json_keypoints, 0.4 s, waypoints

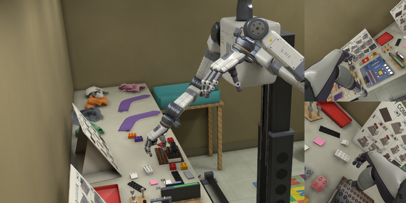R 464 -81 70, 0 0 -100, 100 9 0, 47, tips 15 17 124, 24 80 125, 6 79 125, -10 40 66, -21 39 60. L 311 451 537, 0 0 -100, -100 0 0, 96, tips 15 12 123, 21 -106 124, 4 -106 125, -13 -107 122, -28 -104 102. Base. Camera 715 1605 948, -14 -93 -34, -98 17 -7
{"right": {"points": [464.1, -81.1, 189.6, 430.6, -84.3, 69.7, 497.2, -78.1, 69.5], "thumb": [15.4, 17.3, 124.3], "index": [23.8, 79.7, 125.4], "middle": [6.0, 78.6, 125.2], "ring": [-10.1, 40.0, 65.6], "little": [-21.2, 39.3, 59.7]}, "left": {"points": [311.1, 450.6, 657.2, 253.1, 450.7, 537.2, 369.1, 450.7, 537.3], "thumb": [15.0, 12.0, 123.1], "index": [21.1, -105.7, 124.2], "middle": [4.0, -106.2, 125.3], "ring": [-12.6, -106.9, 121.5], "little": [-28.1, -104.4, 102.2]}, "base": [0.0, 0.0, 0.000]}

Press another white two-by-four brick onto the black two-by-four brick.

{"right": {"points": [519.5, -26.5, 172.0, 489.5, -31.0, 52.1, 548.5, -22.7, 51.9], "thumb": [15.4, 19.3, 124.3], "index": [23.8, 73.7, 125.5], "middle": [6.0, 73.7, 125.2], "ring": [-10.1, 40.0, 65.8], "little": [-21.6, 39.3, 59.2]}, "left": {"points": [310.5, 450.5, 656.9, 252.6, 450.6, 536.9, 368.6, 450.6, 537.0]}, "base": [0.0, -0.2, 0.000]}
